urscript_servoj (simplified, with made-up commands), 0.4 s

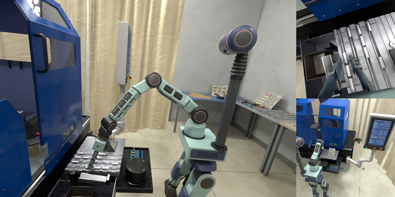R joints 0 54 21 90 -47 25 48, 656 147 883, 34 3 -94, 5 -100 -2, 30. Torso joints 428. Base. Camera 375 886 1514, -2 -96 -26, -100 0 9
servoj([-0.0032, 0.9408, 0.3626, 1.5639, -0.8219, 0.4376, 0.8354])
rq_move(199)
set_torso([0.428])
set_base([0.000, 0.000, 0.0000])

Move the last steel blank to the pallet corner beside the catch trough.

servoj([-0.0545, 0.8831, 0.2869, 1.6966, -0.8515, 0.3424, 0.9257])
set_base([0.000, 0.000, 0.0001])
